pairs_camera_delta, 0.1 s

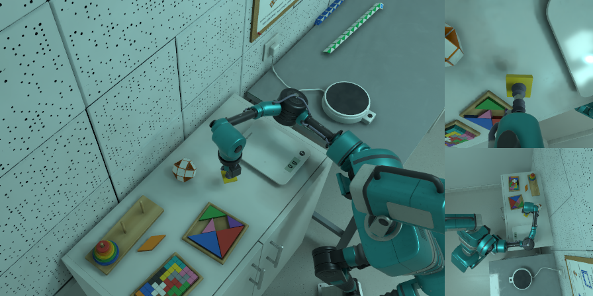R 21 84 1480, -1 56 83, 87 -40 28, 0. Camera 1326, 1 -56 -83

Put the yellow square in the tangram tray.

position x=-8 y=+41 z=-26 rotation rx=-0.1 ry=+0.3 rz=+0.5
